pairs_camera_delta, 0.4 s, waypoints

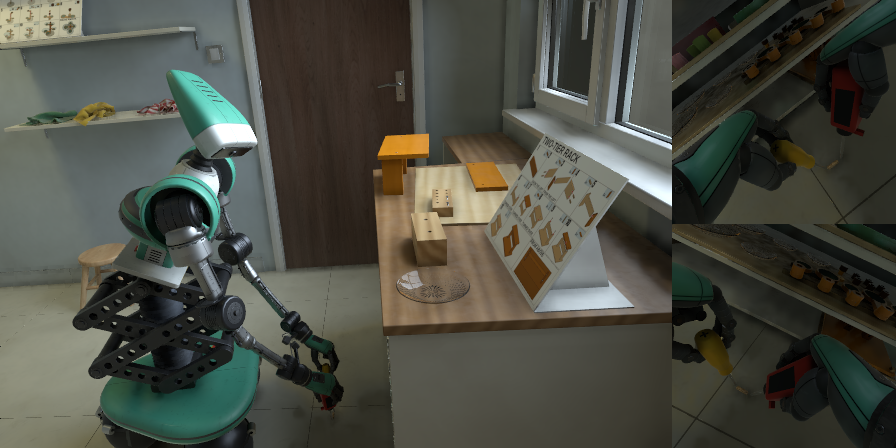R -28 577 1690, 12 77 63, 99 -11 -5, 32, tips -3 21 122, 23 65 124, 7 71 125, -12 76 122, -27 68 109. L -32 530 1794, 20 96 18, -94 14 32, 16, tips 15 -30 124, 24 -64 126, 5 -58 124, -10 -43 56, -22 -42 50. Base. Camera 1291, -9 -93 -36

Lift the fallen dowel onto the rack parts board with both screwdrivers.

R: position x=-6 y=+6 z=-36 rotation rx=-0.1 ry=+0.1 rz=+0.0 grip=-15 thumb thumb_x=+19 thumb_y=+49 thumb_z=-20 index index_x=-3 index_y=-24 index_z=-11 middle middle_x=-2 middle_y=-17 middle_z=-6 ring ring_x=+1 ring_y=-7 ring_z=-1 little little_x=+0 little_y=+0 little_z=+0 | L: position x=+0 y=+0 z=+0 grip=-15 thumb thumb_x=+7 thumb_y=-43 thumb_z=-23 index index_x=-5 index_y=+34 index_z=-19 middle middle_x=+1 middle_y=+14 middle_z=-7 ring ring_x=+0 ring_y=+0 ring_z=+0 little little_x=+1 little_y=+0 little_z=+1 | base forward=+0 left=+0 turn_left=+0.0
